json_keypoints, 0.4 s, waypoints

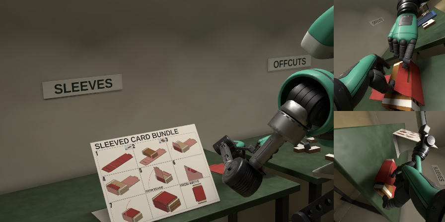R 440 -83 51, 57 0 -82, 3 100 2, 40, tips 15 9 115, 14 86 115, 6 44 74, -10 40 67, -22 39 60. L 491 -21 59, 19 -43 -88, -35 81 -47, 24, tips 15 -22 119, 15 -79 126, 6 -43 74, -10 -40 66, -21 -39 59. Base. Camera -623 1305 634, 75 -63 -20, -65 -76 -4
{"right": {"points": [371.6, -83.4, 149.4, 439.3, -113.5, 50.2, 441.0, -53.2, 51.5], "thumb": [14.6, 9.5, 115.0], "index": [13.9, 85.9, 114.9], "middle": [5.8, 43.7, 74.3], "ring": [-9.9, 40.2, 66.6], "little": [-21.7, 39.3, 59.8]}, "left": {"points": [468.8, 30.7, 164.5, 483.7, -3.3, 48.3, 499.1, -39.1, 69.1], "thumb": [14.7, -22.0, 118.8], "index": [15.2, -79.4, 125.6], "middle": [6.1, -43.2, 74.4], "ring": [-9.5, -40.2, 65.9], "little": [-21.3, -39.1, 59.3]}, "base": [0.0, 0.0, 0.000]}

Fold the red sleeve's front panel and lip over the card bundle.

{"right": {"points": [375.3, -85.1, 144.7, 441.7, -114.7, 44.8, 443.4, -56.6, 45.7], "thumb": [14.0, 8.9, 114.9], "index": [15.4, 79.5, 116.1], "middle": [6.0, 43.7, 73.7], "ring": [-9.9, 40.3, 66.6], "little": [-21.5, 39.3, 59.8]}, "left": {"points": [466.9, 29.0, 155.0, 477.5, 3.0, 34.2, 499.7, -48.1, 63.5], "thumb": [20.2, -3.1, 121.9], "index": [15.2, -79.7, 125.5], "middle": [6.0, -43.2, 73.9], "ring": [-9.7, -40.5, 65.9], "little": [-21.1, -39.1, 59.3]}, "base": [0.1, -0.5, 0.000]}
